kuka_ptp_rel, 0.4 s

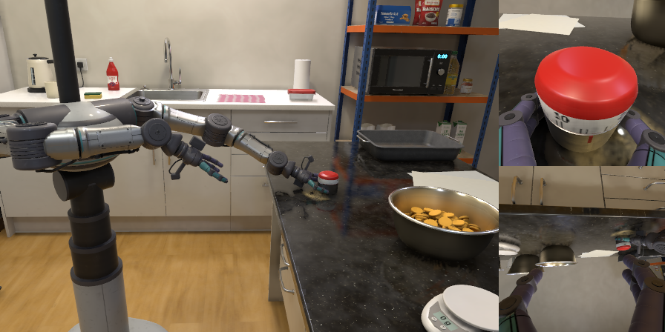R joints 97 8 88 79 75 38 116, 434 127 155, 47 68 -57, -83 56 -1, 74, tips 0 -43 96, 8 42 97, -8 43 97. L joints 68 58 84 42 -25 8 38, 488 529 15, 85 40 -34, 42 -91 -1, 60, tips 0 36 95, 8 -35 97, -8 -35 97. Torso joints 288. Camera 1009 -419 458, -63 70 -34, 74 67 2

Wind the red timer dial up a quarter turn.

R: PTP_REL {A1 0.01, A2 0.04, A3 -0.01, A4 0.07, A5 -0.04, A6 0.00, A7 0.06}
L: PTP_REL {A1 9.15, A2 7.35, A3 -12.72, A4 15.31, A5 11.25, A6 7.03, A7 -6.43}
L: GRIP(83.2)
L: SET_thumb({thumb_x 0.0, thumb_y 14.6, thumb_z 0.0})
L: SET_index({index_x 0.0, index_y -14.8, index_z -0.1})
L: SET_middle({middle_x 0.0, middle_y -13.8, middle_z -0.1})
